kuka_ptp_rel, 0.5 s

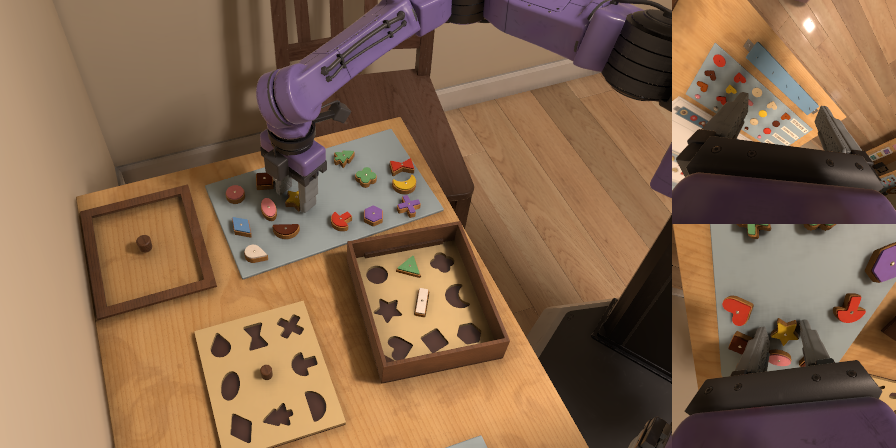R joints 109 100 66 89 -61 -102 28, 377 -621 825, 0 0 -100, 11 99 0, 44. L joints 132 -9 36 53 9 -98 64, 581 4 1028, 0 0 -100, 0 100 0, 94. Torso joints 670. Base. Camera 921 -141 1694, -49 -36 -80, -59 80 0

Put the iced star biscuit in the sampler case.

R: PTP_REL {A1 0.77, A2 0.34, A3 2.01, A4 0.44, A5 1.47, A6 -3.79, A7 1.79}
R: GRIP(32.2)
L: PTP_REL {A1 0.11, A2 0.09, A3 0.01, A4 0.20, A5 -0.04, A6 0.11, A7 -0.04}
